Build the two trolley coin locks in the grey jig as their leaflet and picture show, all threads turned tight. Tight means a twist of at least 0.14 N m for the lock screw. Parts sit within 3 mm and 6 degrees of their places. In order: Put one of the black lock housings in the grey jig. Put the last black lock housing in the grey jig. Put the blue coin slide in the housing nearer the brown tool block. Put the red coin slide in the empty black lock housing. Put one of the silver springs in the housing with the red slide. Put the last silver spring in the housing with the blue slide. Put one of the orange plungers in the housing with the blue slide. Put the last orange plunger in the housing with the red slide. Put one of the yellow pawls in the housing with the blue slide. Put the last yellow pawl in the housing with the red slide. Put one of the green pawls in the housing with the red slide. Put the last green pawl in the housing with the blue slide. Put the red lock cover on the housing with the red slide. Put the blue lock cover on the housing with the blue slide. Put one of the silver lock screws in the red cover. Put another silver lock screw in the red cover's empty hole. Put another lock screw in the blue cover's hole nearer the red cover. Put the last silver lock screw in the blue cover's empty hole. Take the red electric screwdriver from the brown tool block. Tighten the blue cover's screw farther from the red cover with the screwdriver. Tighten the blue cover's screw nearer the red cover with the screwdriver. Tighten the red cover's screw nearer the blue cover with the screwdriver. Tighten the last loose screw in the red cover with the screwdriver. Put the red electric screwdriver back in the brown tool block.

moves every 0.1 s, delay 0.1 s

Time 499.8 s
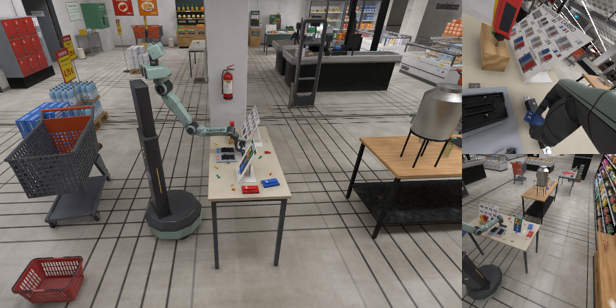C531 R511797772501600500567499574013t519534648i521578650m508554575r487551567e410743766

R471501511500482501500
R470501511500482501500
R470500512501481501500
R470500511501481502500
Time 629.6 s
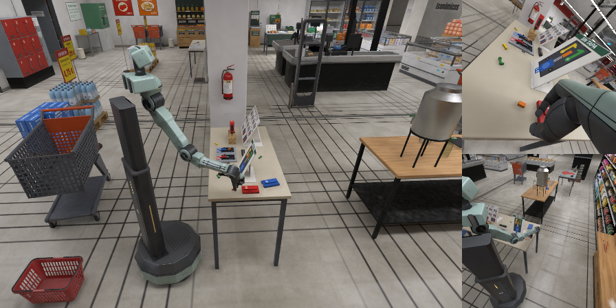C531 R505794627500600500536500593006t520538649i521574650m508552589r487548580e423725635

B500501505
hold
hold
hold
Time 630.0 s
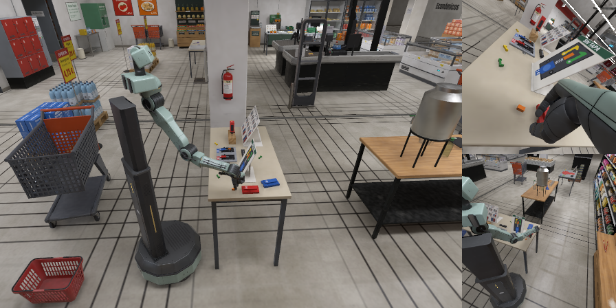C531 R506794630500600500534500594006t520538649i521574650m508552589r487548580e423725636

R500500507500499500500t500497500i500503500
R500500515500497500500
R500501521500496500500
R500504523500496500500
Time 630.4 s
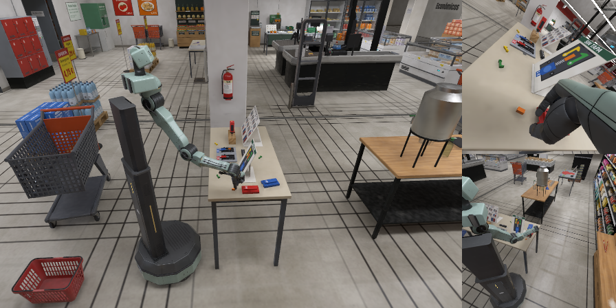C531 R506794633500600500533500595009t520536649i521576650m508552590r487548580e423725638

R500509518500496500500
R500512510500497500500
R500511504
R500508501
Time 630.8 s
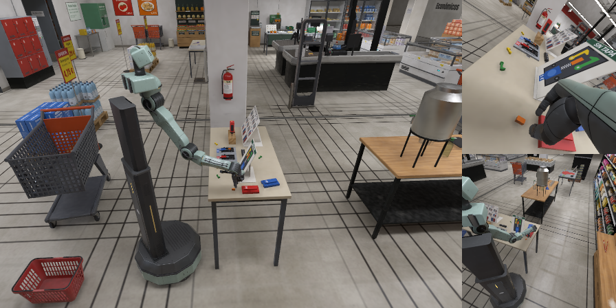C531 R506797640500600500527500596011t520535649i521577650m508552590r487548580e424726641

R500504500
hold
hold
hold
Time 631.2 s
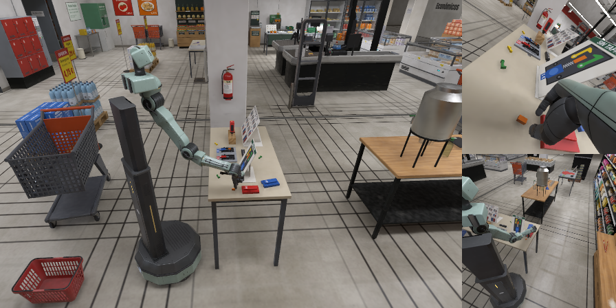C531 R506799641500600500527500596011t520535649i521577650m508552590r487548580e424726641

hold
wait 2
R495500502
R490502504
R491509504
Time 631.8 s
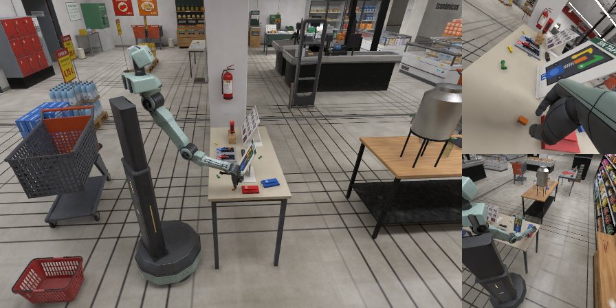C531 R504800641500600500527500596011t520535649i521577650m508552590r487548580e422728642

R494515502
R497516501
R499514500
R501510500
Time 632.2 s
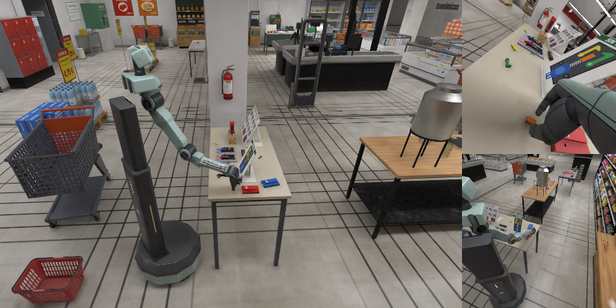C531 R502806642500600500527500596011t520535649i521577650m508552590r487548580e421728642

R500506500
hold
hold
Rt500504500i500498500
Rt500507500i500495500
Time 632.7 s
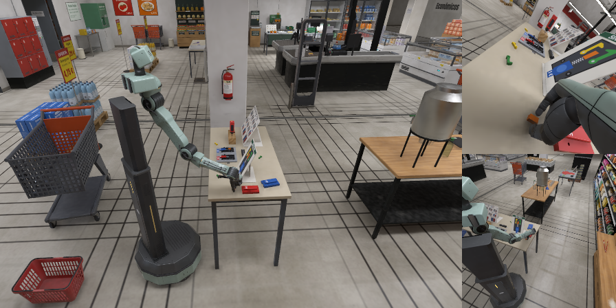C531 R502808642500600500527500596011t520535649i521577650m508552590r487548580e422727641

Ri500495500
Rt499506500i500494500
Rt500505500i501494500
Rt500505500i501494500
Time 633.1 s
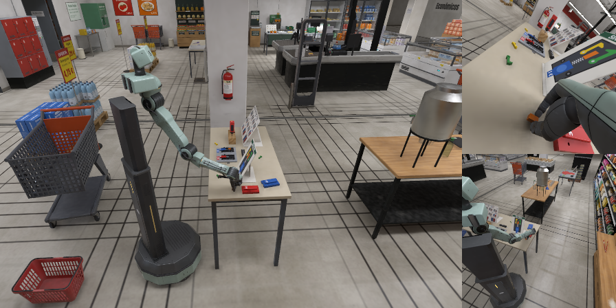C531 R502808642500600500527500596001t519542649i521571651m508552590r487548580e422727641

Rt501504499i501496499
Rt501507497i501493497m500500497r500500498
Rt501511496i502490496m500499496r500500496
hold
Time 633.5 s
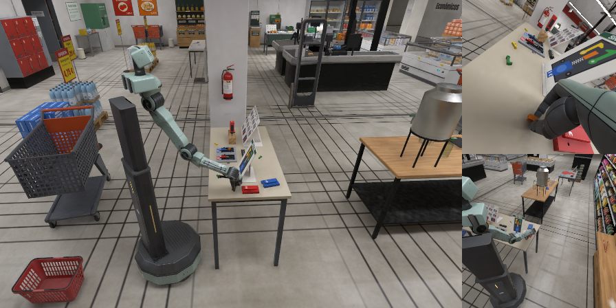C531 R502808642500600500527500596000t520543649i522570651m508552589r487548579e422727641

Rt501511497i502489497m500500496r500500496
Rm500500496r500500497
Rm500500496r500500497
Ri501489496m500500496r500501497
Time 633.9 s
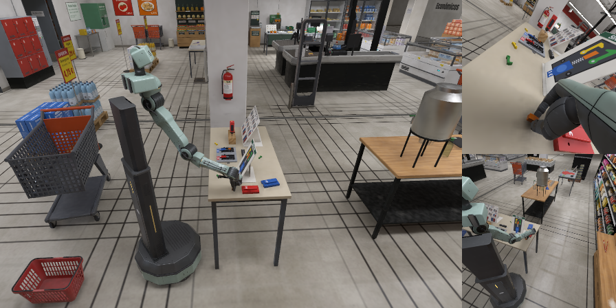C531 R502808642500600500527500596000t520544649i522570651m508552583r487548574e422727641

hold
Rt501508497i501492497m500500498r500500498
Rt500503499i500497499m500500501r500499501
Rt500499500i501500500m500500502
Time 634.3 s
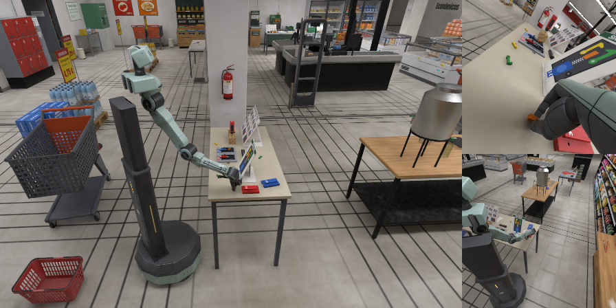C531 R502808642500600500527500596000t520544649i522570650m508552579r487549571e422727641

Ri500501500
Rt500499500
Ri500501500
Rt500497500i500503500
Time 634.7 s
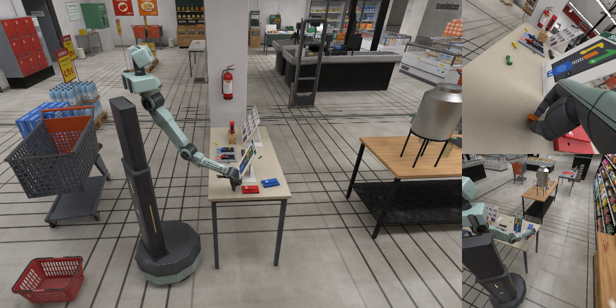C531 R502808642500600500527500596001t519542649i522572651m508552581r487548572e422727641

Rt500494500i499506500m500500502r500500503
Rt500494500m500499504r500500505
Rm500499504r500500505
Rm500499504r500500504
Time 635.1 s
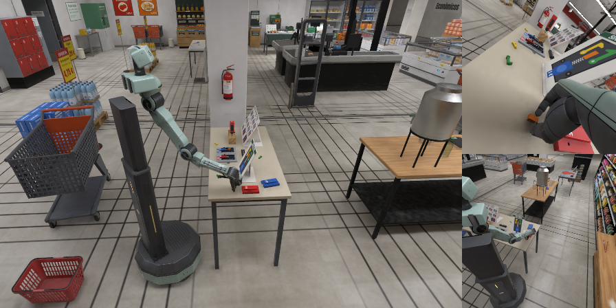C531 R502808642500600500527500596008t519537649i521576650m508552583r487548575e422727641

Rm500500503
hold
R500498500m499501502r500500501
R500495500
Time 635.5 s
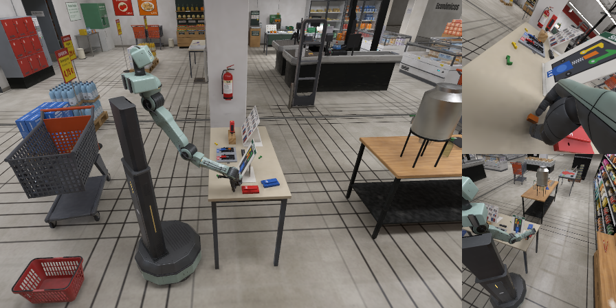C531 R502808642500600500527500596010t519535649i521578651m508551588r487548579e422727641

R500491501m500501502
R500489501m500501501
R499488500
R500487499
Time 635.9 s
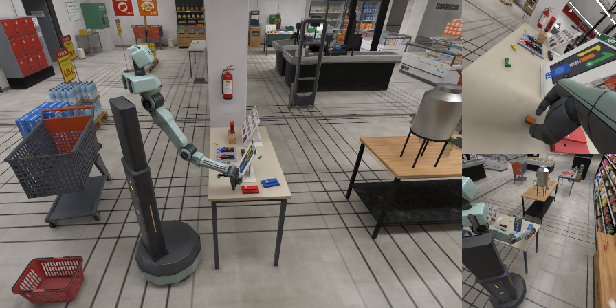C531 R502804642500600500527500596010t519535649i521578651m508552590r487548580e421728642

R504485499
R507485498
R508492498
R508501498
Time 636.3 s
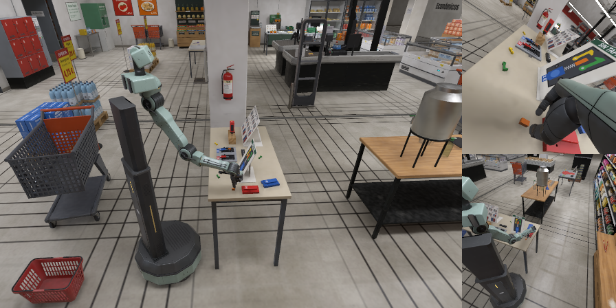C531 R504798641500600500527500596010t519535649i521578651m508552590r487548580e421728642

R505504498
R502504499
hold
hold
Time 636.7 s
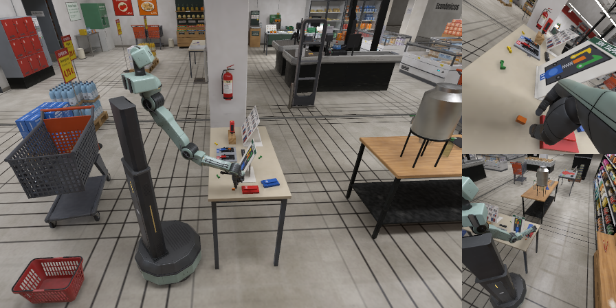C531 R506799641500600500527500596011t519535649i521578651m508552590r487548580e424726641

hold
hold
hold
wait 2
R495501502500498500500
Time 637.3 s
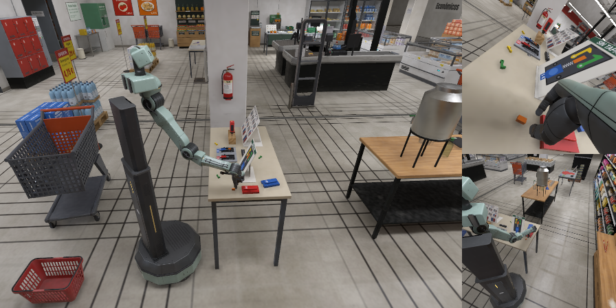C531 R506799641500600500527500596011t519535649i521578651m508552590r487548580e424726641

R490502504500497500500
R490509504500497500500
R493515503500496500500
R497516501
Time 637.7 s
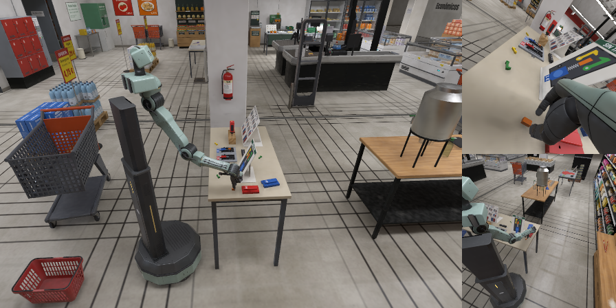C531 R502803642500600500522500598011t519535649i521578651m508552590r487548580e422727642

R500514500
R500510500
R500506500
hold
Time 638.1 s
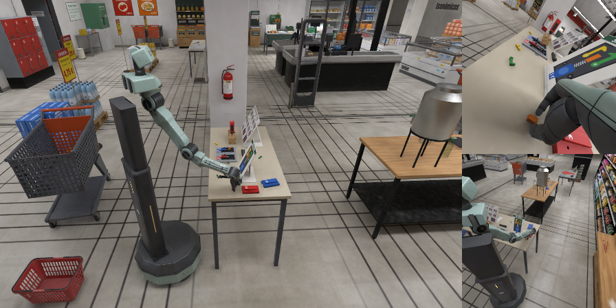C531 R502808642500600500521500598011t519535649i521578651m508552590r487548580e424726641

hold
R500500500t500502500i500497500
Rt500506500i500493500
hold
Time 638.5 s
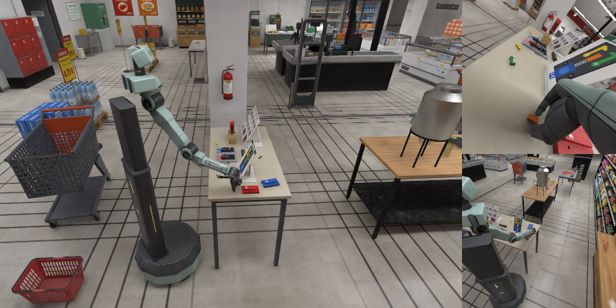C531 R502808642500600500521500598009t519536649i521576651m508552590r487548580e424726641

Rt500505500i501493500
Rt500505500i501493500
Rt500505500i501493500
Rt500504498i500495498
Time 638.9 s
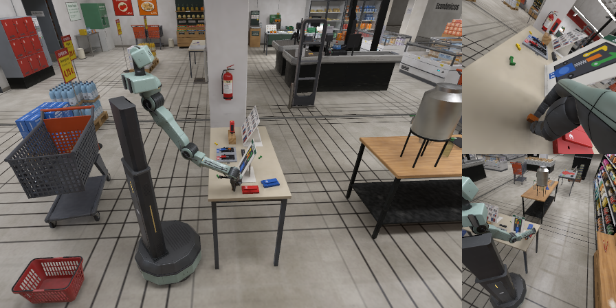C531 R502808642500600500521500598000t519541650i522569652m508552590r487548580e424726641

Rt501508497i501492496m500500497r500501497
Rt501511496i502489495m500499496r500500496
Ri502490496m500500496
Rm500500496r500500497
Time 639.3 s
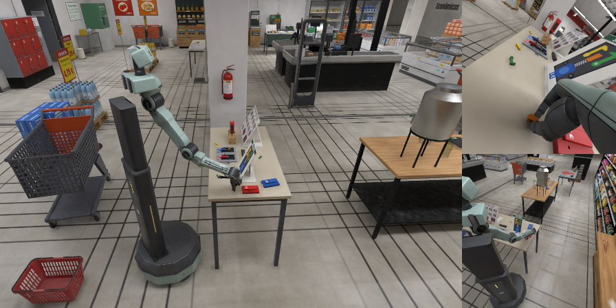C531 R502808642500600500521500598000t519542649i522568650m508552587r487549576e424726641

Rm500500496r500500497
Rm500500496r500500497
Rm500500496r500501497
Rm500500496r500501497
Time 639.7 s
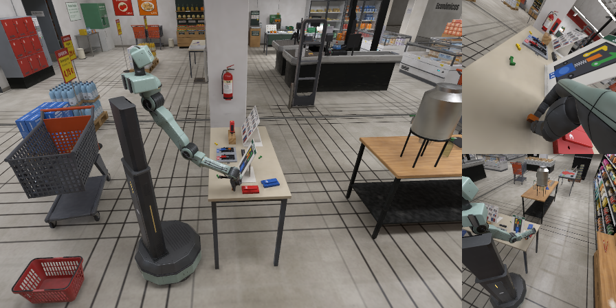C531 R502808642500600500521500598000t519542648i522568650m508552582r487548573e424726641

R500498500
R500496500t502510497m500501497r500501497
R499495501
R499491502
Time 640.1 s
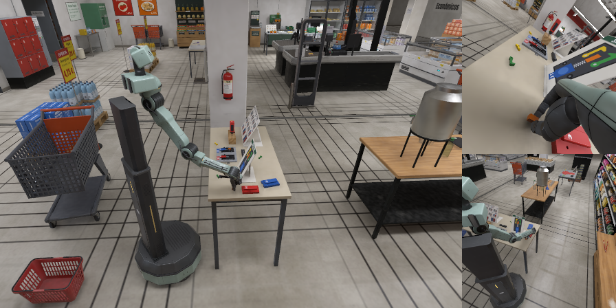C531 R502807642500600500522500598000t519543648i522568650m508553577r487550569e424726641

R500486504500499500500m500501499r500502499
R500482512500498500500
R499481522
R498484533500498500500
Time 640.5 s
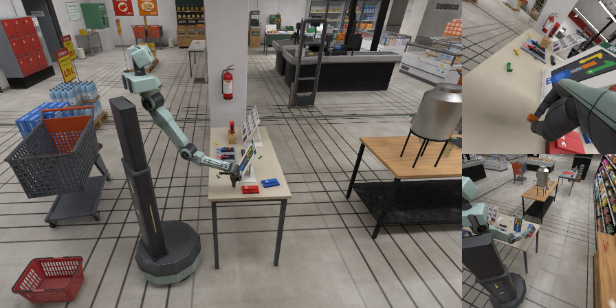C531 R502799648500600500520500598000t520543648i522569650m508554576r487552568e420729645

R497488542500497500500
R497494549
R497498551501498501500
R497500552501497501500
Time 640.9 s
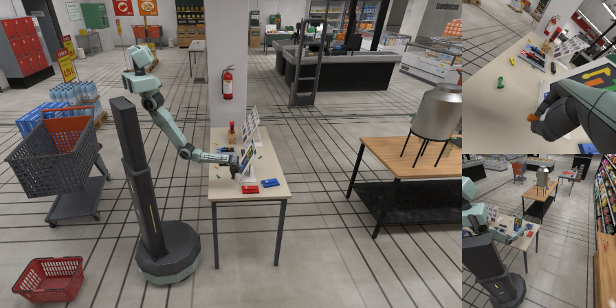C531 R500796668500600500516501599000t520543648i522569650m508554576r487552568e417733654

R498500552501497500500
R497501552501497500500
R497500552
R497499552500498499500
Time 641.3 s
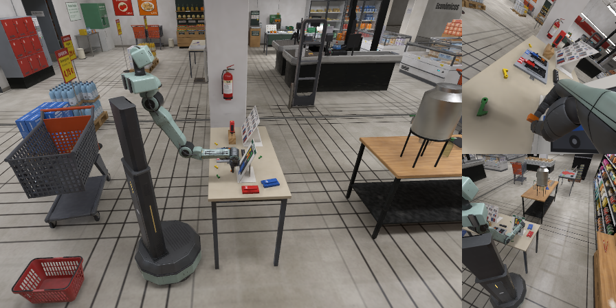C531 R499796691499600500512500599000t520543648i522569650m508554576r487552568e415734662

R497500552500497499500
R497500552501497500500
R497500552501497500500
R497500552501497500500
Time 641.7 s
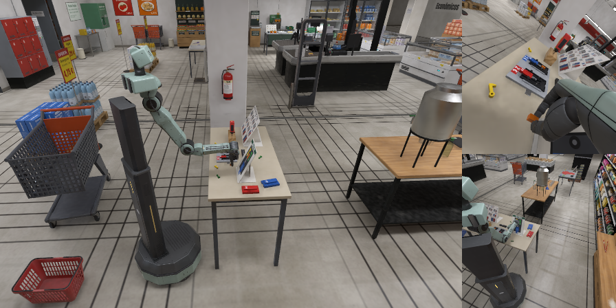C531 R498796714500600499507501600000t520543648i522569650m508554576r487552568e416733671

R497499551501498500500
R497499548501498499500
R498500546501498499500
R498500542501498500500
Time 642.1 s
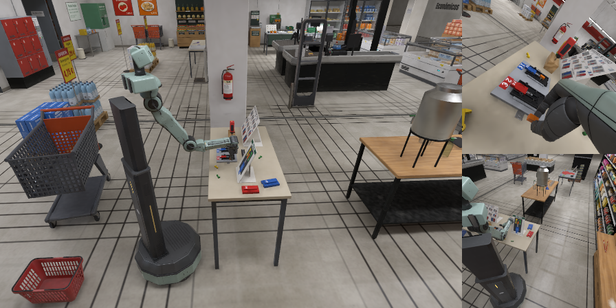C531 R496796736500600499504501600000t520543648i522569650m508554576r487552568e419730680

R499499537501498500500
R499500532
R498500527501499499500
R498504518
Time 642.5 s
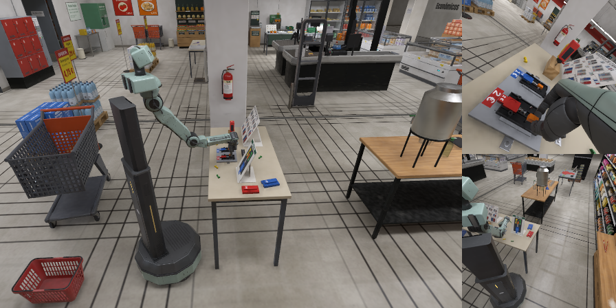C531 R496796750499600499502501600000t520543648i522569650m508554576r487552568e422727685

R500507510501499500500
R500509505
R500508501
R500505500
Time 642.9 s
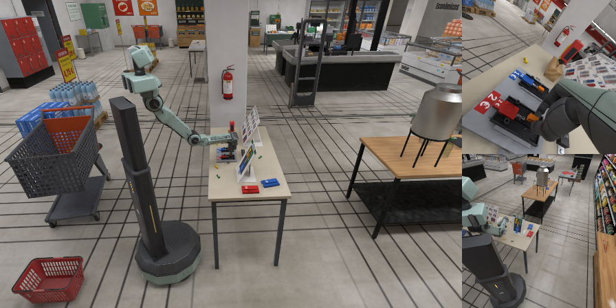C531 R495800754500600500501500600000t520543648i522569650m508554576r487552568e424725689

hold
hold
hold
hold
R502502499500504499500
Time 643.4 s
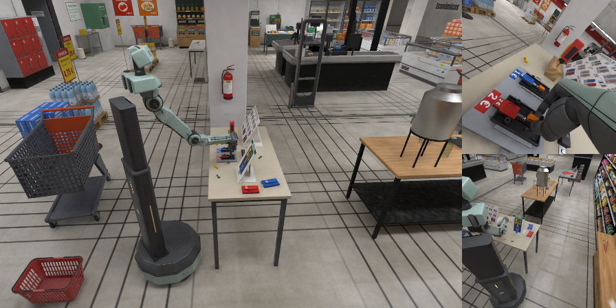C531 R495800754500600500501500600000t520543648i522569650m508554576r487552568e424725689

R503504499500506498500
R501505500500504499500
R500504500
R500504500t503509497
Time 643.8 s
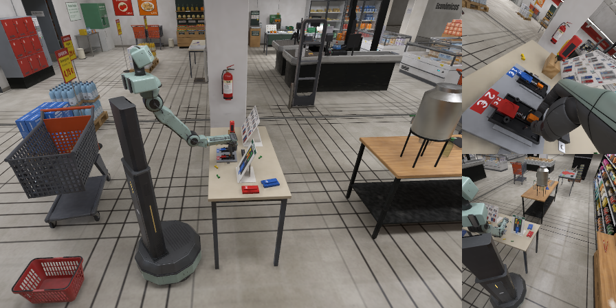C531 R496802754501600500506500600000t520543648i522569650m508554576r487552568e422726688

R500503500
R499502500
R498502500
R498503500
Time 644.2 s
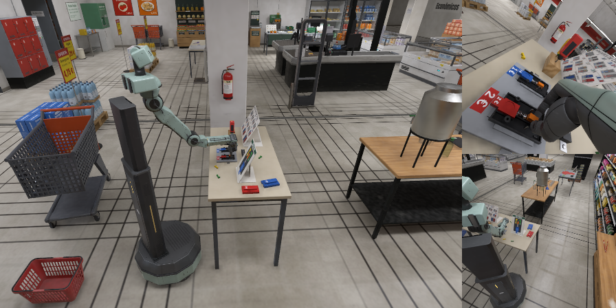C531 R496803754501600500507500600000t520542648i522568650m508554576r487552568e422726688

R499503500
hold
hold
hold
hold
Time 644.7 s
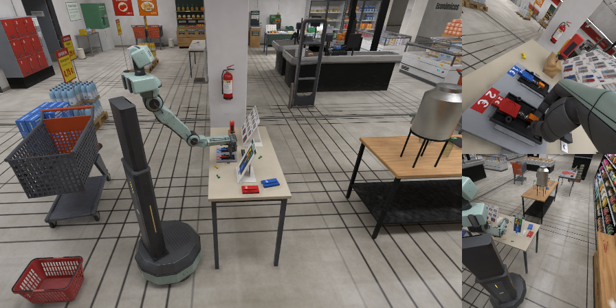C531 R496803754501600501507499600000t520542648i522568650m508554576r487552568e422726688

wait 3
R500500500
R500498500
R501496500
R501495500
R501495499
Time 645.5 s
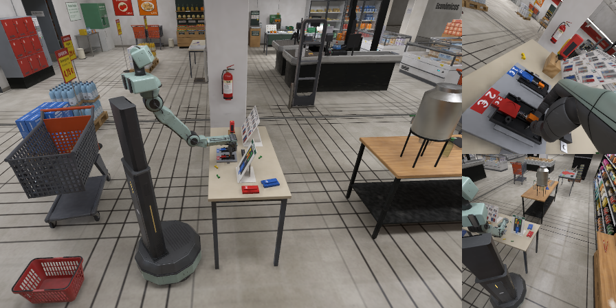C531 R496802754501600500507500600000t521542648i522568650m508554576r487552568e422726688

R501495500
hold
R500499500
hold
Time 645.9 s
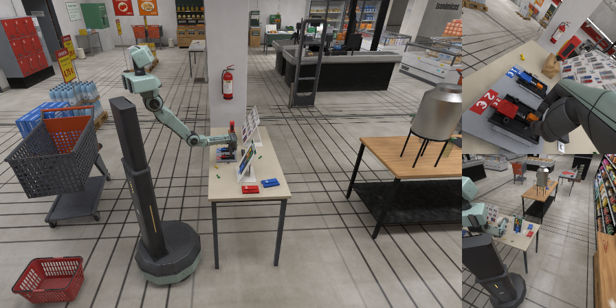C531 R496801754501600500507500600000t521542648i522568650m508554576r487552568e422726688

hold
hold
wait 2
R500501501500497499500
R500503502500494499500
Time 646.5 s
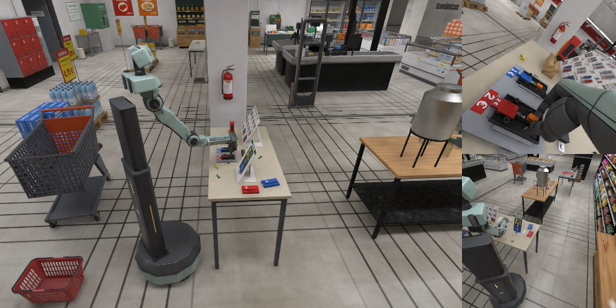C531 R496801754501600500506500600000t521542648i522568650m508554576r487552568e422726688

R500504502
R500504501t501510497i501491497
R500503500500499500500
R500502499
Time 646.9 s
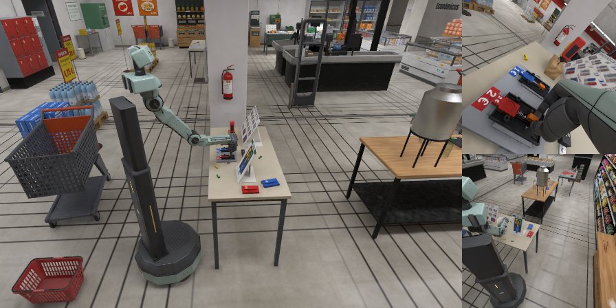C531 R496803755502600500501500600000t520542648i522568650m508554576r487552568e424725689

hold
R500501500
R500501501
hold
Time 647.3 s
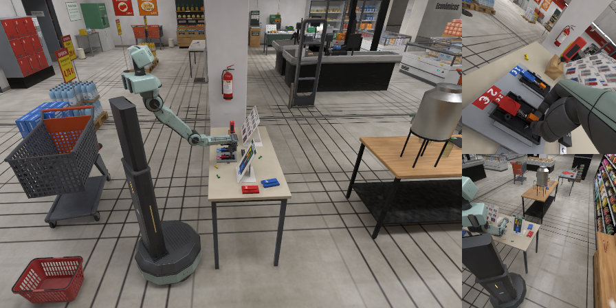C531 R496803754502600500500500600000t520542648i522568650m508554576r487552568e424724689

hold
R499500500
hold
R500501499
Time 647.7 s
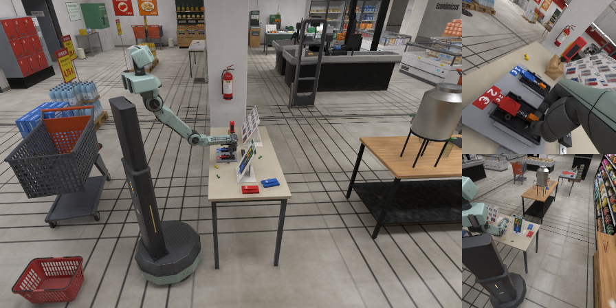C531 R496803754502600500500500600000t520542648i522568650m508554576r487552568e424725689

R499501500
R498501500
R498502500
R499503500
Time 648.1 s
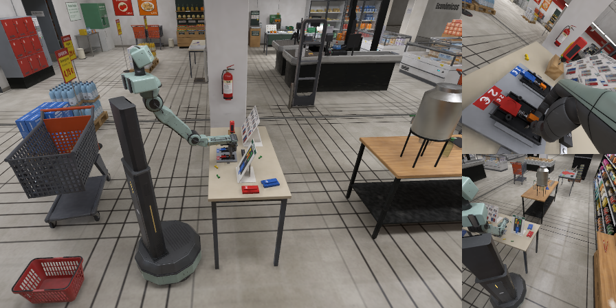C531 R495803754502600500500500600000t520542648i522568650m508554576r487552568e424725689

hold
R500503500
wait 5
R500501500
R501499500
R501497501
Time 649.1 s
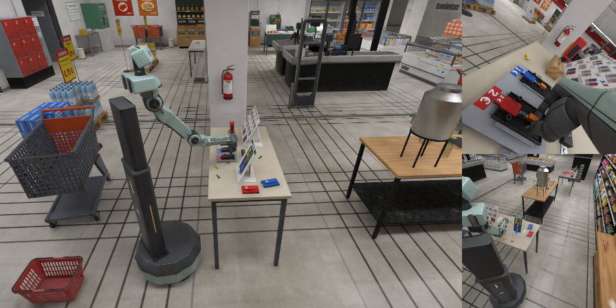C531 R495803754502600500500500600000t520542648i522568650m508554576r487552568e424725689

R501495501
R501494500
R501495500
R500497500
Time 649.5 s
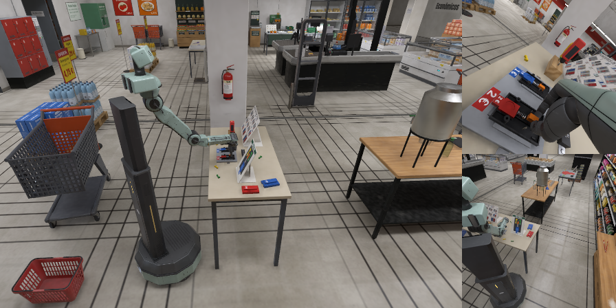C531 R496801754502600500500500600000t520542648i522568650m508554576r487552568e424725689

hold
R500500500
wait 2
R500501500
R500503500
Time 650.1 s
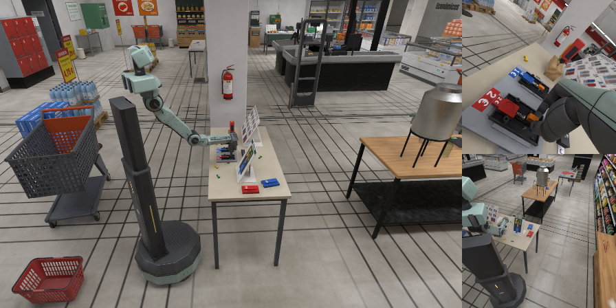C531 R496801754502600500500500600000t520542648i522568650m508554576r487552568e424725689

R500504500
R500504500t500510497
R500503499
R500502499
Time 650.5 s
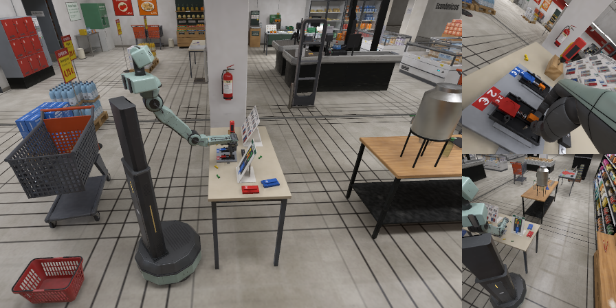C531 R496802754502600500500500600000t520542648i522568650m508554576r487552568e424725689

hold
R501501501
hold
R499500501
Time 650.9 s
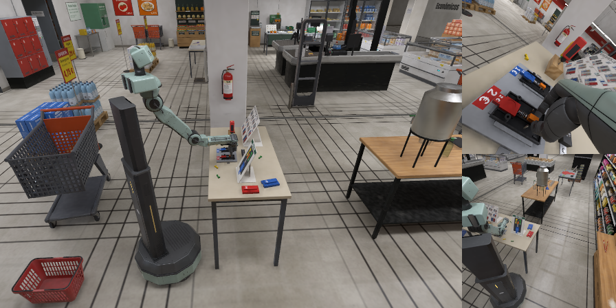C531 R496803754502600500500500600000t519542648i522568650m508554576r487552568e425724689

R498501500
hold
hold
R500501499
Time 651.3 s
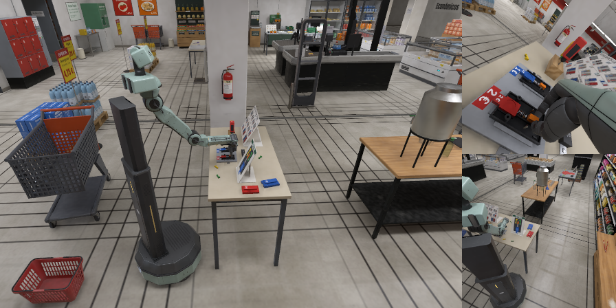C531 R496803754502600500500500600000t519542648i522568650m508554576r487552568e424724689

R499501499
R498501500
R498502501
R499504500
